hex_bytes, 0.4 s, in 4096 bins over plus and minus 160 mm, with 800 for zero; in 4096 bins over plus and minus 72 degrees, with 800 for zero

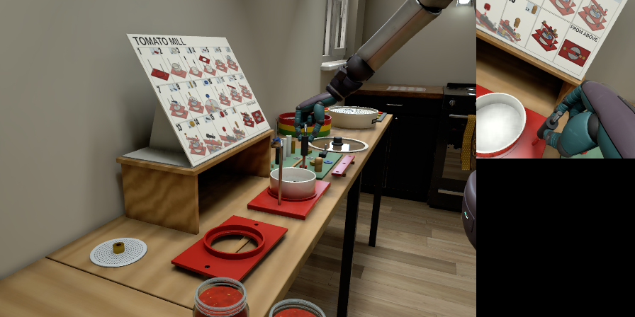R 189 249 1040, -15 97 -21, -89 -4 45, 6, tips 16 31 124, 16 60 126, 7 45 63, -10 43 56, -22 42 51. Base. Camera 395, 0 29 96, 100 0 0

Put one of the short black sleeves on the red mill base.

7147DBAA5802884804FFF800800800800800800800800800800800800800800800800800800
